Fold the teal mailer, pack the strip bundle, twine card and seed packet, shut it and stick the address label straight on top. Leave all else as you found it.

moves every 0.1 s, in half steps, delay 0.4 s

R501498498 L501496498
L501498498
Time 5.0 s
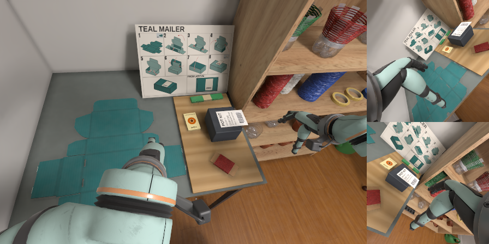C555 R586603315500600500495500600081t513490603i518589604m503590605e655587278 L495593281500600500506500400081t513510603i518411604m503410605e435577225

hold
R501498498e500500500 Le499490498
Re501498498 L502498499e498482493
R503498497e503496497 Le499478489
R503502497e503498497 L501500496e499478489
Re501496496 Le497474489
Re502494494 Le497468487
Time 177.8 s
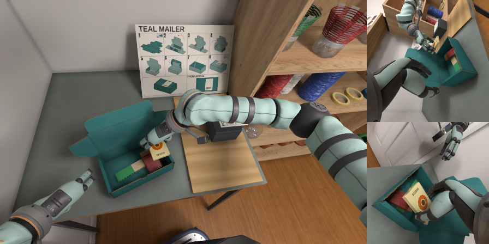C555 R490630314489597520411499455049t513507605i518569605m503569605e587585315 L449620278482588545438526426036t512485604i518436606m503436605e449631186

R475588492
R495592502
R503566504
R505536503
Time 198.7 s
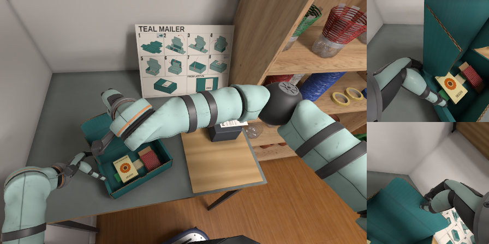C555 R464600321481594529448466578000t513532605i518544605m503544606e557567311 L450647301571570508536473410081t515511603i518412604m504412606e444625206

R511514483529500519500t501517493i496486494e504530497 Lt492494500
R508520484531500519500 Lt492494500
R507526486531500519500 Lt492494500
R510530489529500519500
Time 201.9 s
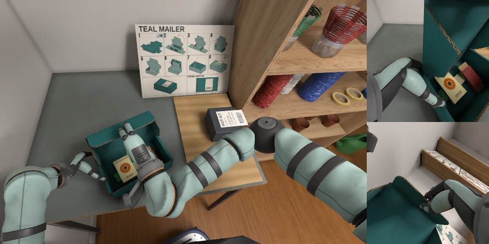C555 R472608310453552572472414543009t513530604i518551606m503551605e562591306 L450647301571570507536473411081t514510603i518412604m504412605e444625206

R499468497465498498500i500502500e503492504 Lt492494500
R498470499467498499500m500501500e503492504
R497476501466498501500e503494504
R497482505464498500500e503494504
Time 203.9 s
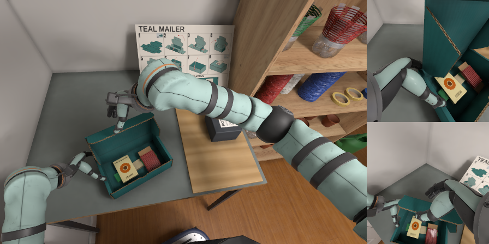C555 R466598313459582460458522588048t512509604i518569605m503570605e564585310 L450647301571570507536473411081t514509602i518412604m504412605e444625206

R488514514467498499500
R484526510469498500500
R480542504476500499500
R487532500485500499500 Lt493494501
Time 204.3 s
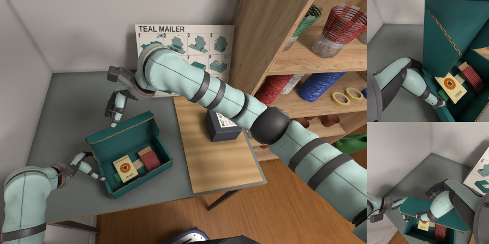C555 R464600316459568439457545579048t512509604i518569605m503570605e561584309 L450647301571570507536473411081t514510602i518412604m504412605e444625206

R496512498
hold
hold
hold
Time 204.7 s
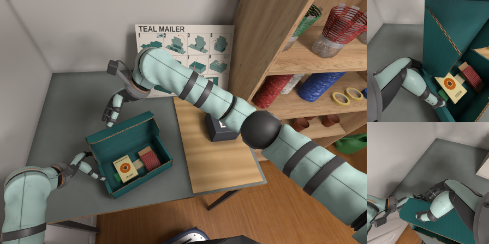C555 R460605317461555426457560568048t512509604i518569605m503570605e555585305 L450647301571570507536473411081t514510602i518412604m504412605e444625206

Lt492493500
R502498501
R504498502 Lt492494500
hold
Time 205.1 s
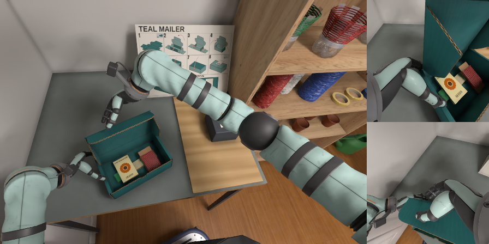C555 R459607317461553425457561566048t512509604i518569605m503570605e554585305 L450647301571570507536473411081t514510602i518412604m504412605e444625206

hold
hold
hold
hold
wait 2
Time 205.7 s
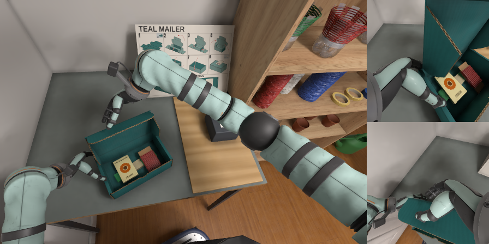C555 R460607317461553425457561566048t512509604i518569605m503570605e554585305 L450647301571570507536473411081t515510602i518412604m504412605e444625206

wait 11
Lt493494501
hold
hold
hold
R503496499 Lt493493500
hold
R502500496
R504508487499496497500
R511514477501494498500
R521514466513494504500
R529512459526494511500
R531514460531496513500
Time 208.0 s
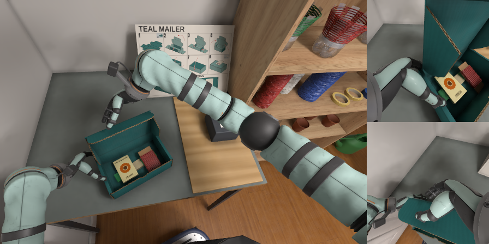C555 R460607317461553425457561566048t512509604i518569605m503570605e554585305 L450647301571570507536473411081t515509602i518412604m504412605e444625206

R527514464532496516500
R522514469532496516500
R519514471530496515500
R517514475530498515500 Lt492495501
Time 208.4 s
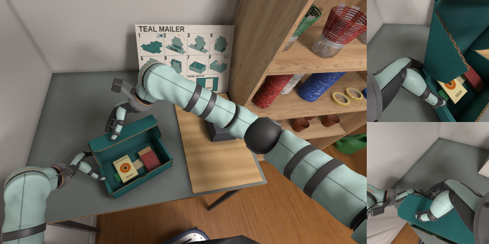C555 R463611310462560429452553570048t513509604i518569605m504570605e561592305 L450647301571570507536473411081t515509602i518412604m504412605e444625206

R514516480531498518500m500498499
R512518481531498518500
R511518483531500518500t499500501
R512518486531500518500 Lt492494500
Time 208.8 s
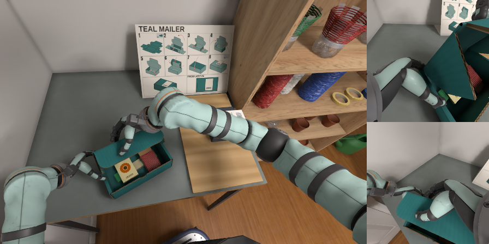C555 R468614304456571445446528579049t513509604i518569605m504571606e571602304 L450647301571570507536473411081t515509602i518412604m504412605e444625206

R510524489531500518500
R505530494531502518500
R503538495530502515500t498498500m499500501 Lt492495500
R502548496526502511500t499504499i500496500m500499500
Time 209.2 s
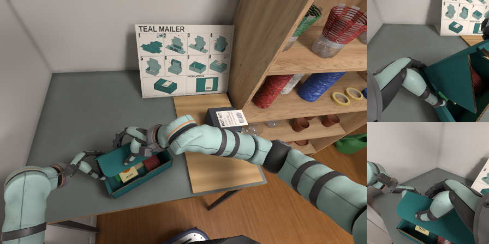C555 R471618300446576463443500582048t513509604i518569605m504569605e578611300 L450647301571570507536473411081t515509603i518412604m504412605e444625206

R501546498517502506500t499510499i500493500m500497500
R499528502506500501500t499508499i500495500m500498500
R497514505499500497500t499504500i500498500
R496508507
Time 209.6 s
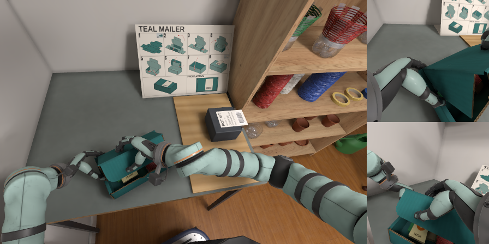C555 R472623299437575479445477580048t514508605i518569605m504569605e584620292 L450647301571570507536473411081t515508603i518412604m504412605e444625206

R497504505499502497500i499500500
Rt498503500i500501500m500499500
Rt498502500i500502500
Rt498501500i500503500
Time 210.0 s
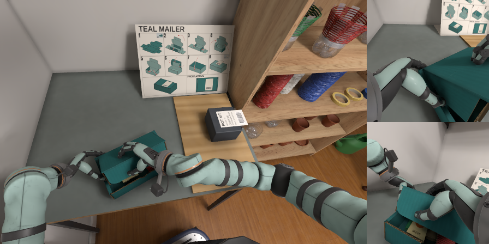C555 R472630298435574486446468578045t514510605i518565605m504569605e585623289 L450647301571570507536473411081t514508602i518412604m504412605e444625206

Rt499500500i500502500m499500500
R498502504
Rt499500500i500501500
Rt498502500i500499500m500499500
Rt498506500i500498500m500498500
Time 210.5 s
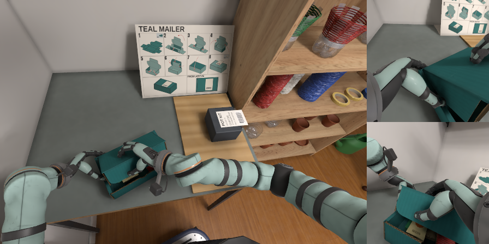C555 R472631298435575486446468578048t514508605i518567605m504569605e585623289 L450647301571570507536473411081t515509602i518412604m504412605e444625206

Rt498507500i500497500
hold
Rt499505500i500499500
Rt499503500
Rt499502500i500501500m500499500
Rt498501500i500502500
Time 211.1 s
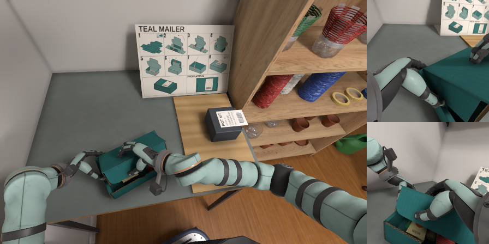C555 R472631298435575486446468578047t514508605i518566605m503569605e585623289 L450647301571570507536473411081t514509602i518412604m504412605e444625206

Rt498500500
Ri500502500
Rt499502500i500501500
Rt499504500i500499500
Rt499507500i500497500m500498500
hold
Rm500497500
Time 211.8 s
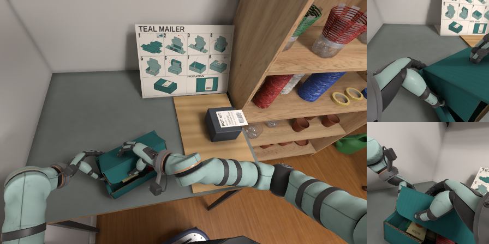C555 R472631299435575486446468578048t514507605i518567605m503569605e585623289 L450647301571570507536473411081t514509602i518412604m504412605e444625206

hold
Rt498503500m500498500
R500506500502500501500t498501500i500501500m500499500
R504518496513502506500i500502500
R509528491519504512500t499500500
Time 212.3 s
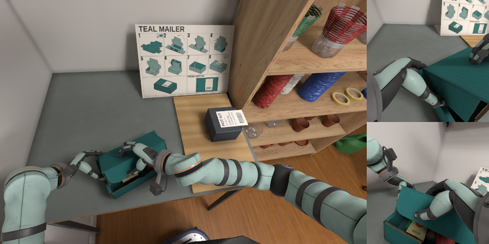C555 R472631299435575486446468578046t514509605i518565605m503569605e585623289 L450647301571570507536473411081t514509602i518412604m504412605e444625206

R507530490519502512500t499501500
R505528494514502507500t499505500i500499500m500498500
R503526499502502501500t499508499i500497499m500497499
R499522502492500494500
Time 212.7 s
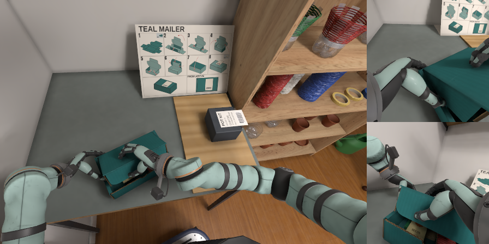C555 R472633298433573491448462576047t514508605i518566605m504569605e586625287 L450647301571570507536473411081t514509602i518412604m504412605e444625206

R498518504486500488500i500498500m499495500
R497514505482500487500e490484524
R497510505
R498506504496500496500
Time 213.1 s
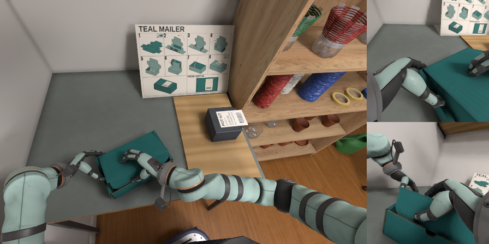C555 R473638296430571496450455574048t513508605i518565605m505571605e589629280 L450647301571570507536473411081t514508602i518412604m504412605e444625207

Rt500505500i500501500m499497500
Rt500504500i500502500m499497500
Rt500503500i500503500
Rt500503500m499498500
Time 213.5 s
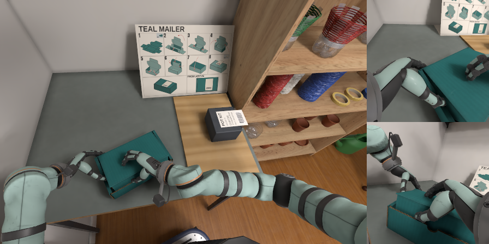C555 R473640296434574490448464577047t513508604i518564605m505570605e588627283 L450647301571570507536473411081t514508602i518412604m504412605e444625207

Rt500502500i500502500
Rt500503500
Rt500505500i500499500m499497500
Rt500507500i500498500
Rt500508500i500497500m499496500
hold
Rt500507500i500499500m499497500
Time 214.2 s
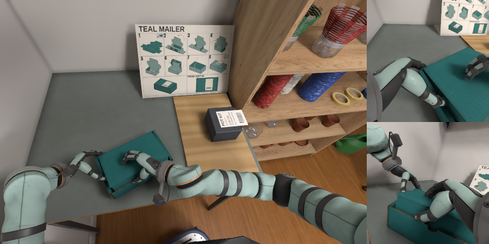C555 R473640296434574489448465577049t513507605i518566605m504570605e588627283 L450647301571570507536473411081t514509602i518412604m504412605e444625207

Rt500505500i500501500
Rt500504500i500502500
Rt500503500m499498500
Ri500502500
Rt500505500i499500500m499497500
Rt500507500i500499500
Ri500498500
Rt501508500
hold
Rt501506500
hold
Rt500505500i500501500
Rt500504500
hold
hold
Rt500506500
Ri500499500
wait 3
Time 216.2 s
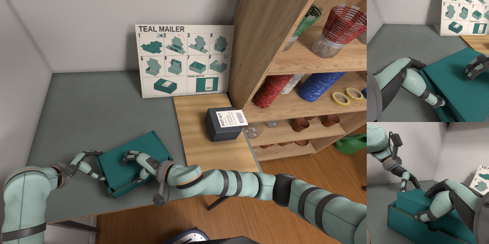C555 R473640296434574489447465577048t512507605i518565605m504570605e588627283 L450647301571570507536473411081t514509602i518412604m504412605e444625207

hold
hold
Rt500505500i500501500
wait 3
R506498501496504489500
R511492496495504482500t501506500
R512486493496504480500
R513486491496504480500t500501500
R507488495493504479500t500497500i500504500m500501500
R500492500489504477500
R499496502488502479500
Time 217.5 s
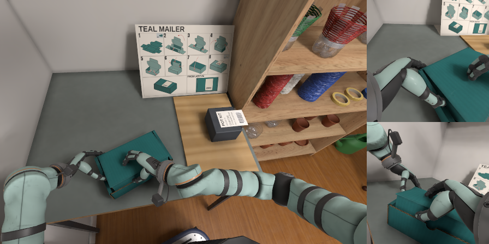C555 R475639295439578489447469579046t513510605i518566605m504570605e587627284 L450647301571570507536473411081t514509602i518412604m504412605e444625207

R500496500t500499500
R500498500m500499501
hold
R503498499 L502498501500500500500
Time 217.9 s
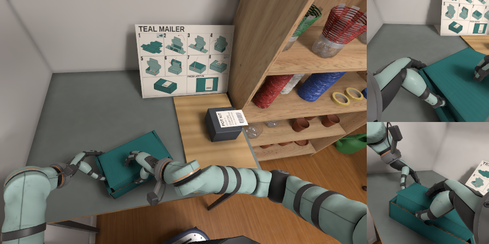C555 R477637294452586486445483582047t513510605i518568605m504569605e582625285 L450647301571570507536473411081t514509602i518412604m504412605e444625206

hold
hold
Rm499499500 L501500498
hold
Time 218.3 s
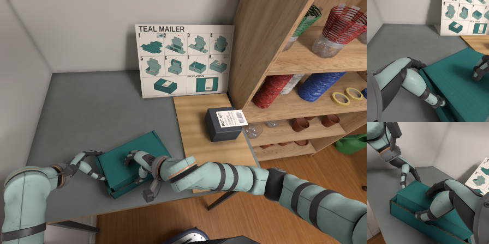C555 R477637294456588484445487582048t513509605i518569605m504570605e580624286 L450647301572570507536473411081t514509602i518412604m504412605e444625206

hold
Rm499498500
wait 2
R500498500496500494500 L499504497503500504500
R497498501493502488500 L499506497504500506500
R496500498493502483500m500498499 L499508497
R497502496494500481500 Lt493495500
R498502499495500479500e472476520
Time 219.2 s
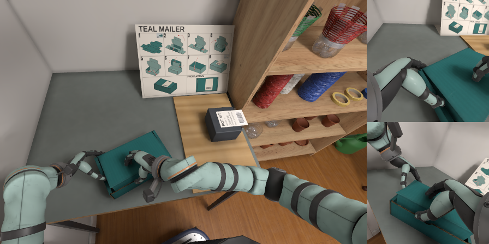C555 R477637294456588484444487582049t513509605i518569605m503570606e580624286 L450647301572569507536472411081t512508602i518412604m504412605e444625207

R499504497495500479500m500499500e473466531 L503502499
R501508498495500482500e479472525 L499496502504500502500t491495500
R502512496496498485500e486480515 L494486504
R503516495500498491500m500500501e494486513 L487470500
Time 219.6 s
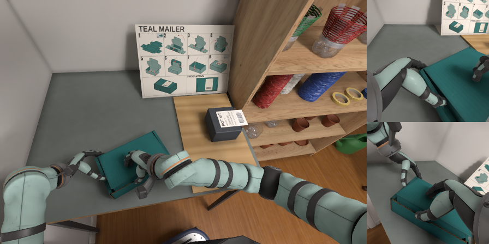C555 R476638294465591480444496583048t513509605i518570605m503569605e575622286 L450647301570571507536473411081t516509602i518412604m504412605e444625206

R504514497e502490510 L483462494
R504508497e502496505 L489472495t503503502
R504506497498500499500m500501501 Lt505505501
Lt505504501
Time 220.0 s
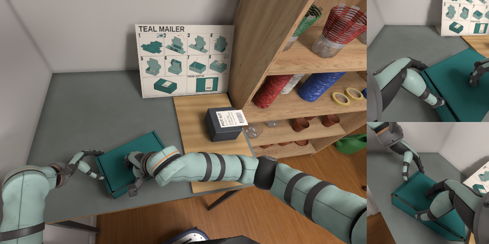C555 R476640294480595477444508583048t513509605i518570605m503569605e570617292 L449646301570571508536474411081t511506603i518412604m504412605e443625207

hold
Rm499501502
hold
R504492497 L497490496
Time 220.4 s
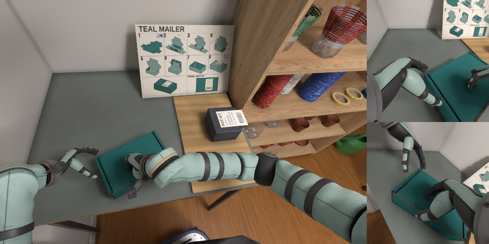C555 R476641293481596478444508583048t513509605i518570605m504569604e570615293 L446641301570571508536475410081t510507604i518412604m504412605e441623206

R504474497 L491480491
R501450498 L489478490
R501430498m500500499
R503440499 L502494496
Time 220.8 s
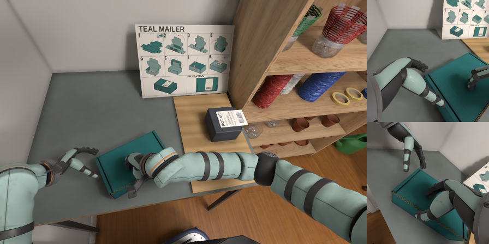C555 R476641293481596478444508583048t513509605i518570605m504569604e570615293 L446641301570571508536475410081t512509604i518412604m504412605e441623206

R504470497
hold
hold
hold
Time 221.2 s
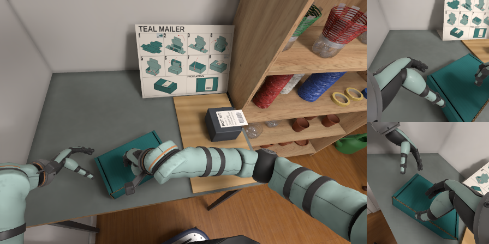C555 R476632293481595477444509583048t513509605i518570605m503570606e568612295 L444638300570571508536475410081t512509604i518412604m504412605e439622205

hold
hold
L503496499
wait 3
R498498499 L501496498 B500499500
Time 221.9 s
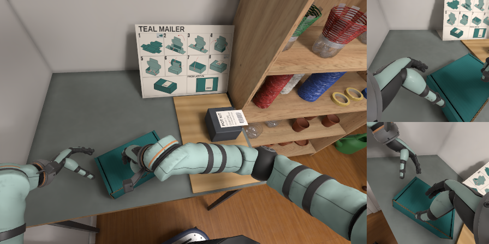C555 R476629293481595477444509583048t513509605i518570605m503570605e567611295 L444638299570571508536475410081t512509604i518412604m504412605e439622205

R495498497 L496496498 B499497500
R493496496 L492496498 B498495500
R490496497 L488496496 B498492500
R487496496 L485496495 B498490500
R482496496 L483498494 B497489500
R478498494 L478498494 B497488500
